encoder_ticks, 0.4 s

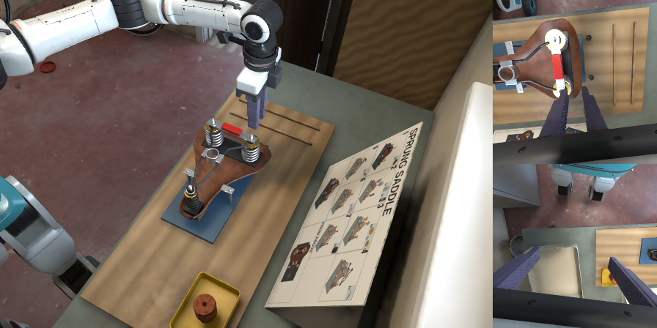R joints 130 14 -91 94 -51 96 -98, 342 -6 389, 0 0 -100, 0 100 0, 128. L joints 69 82 -58 74 85 -99 4, 397 615 187, 0 0 -100, -23 97 0, 24. Torso joints 384. Base. Camera 746 100 870, -34 47 -81, 79 61 2
3526,2211,1016,3120,1472,3139,931,128,2833,2986,1383,2890,3011,917,2092,24,384,0,0,2048

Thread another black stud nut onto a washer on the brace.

3526,2211,1016,3120,1472,3139,931,128,2768,2957,1384,2772,2997,994,2540,24,384,0,0,2048
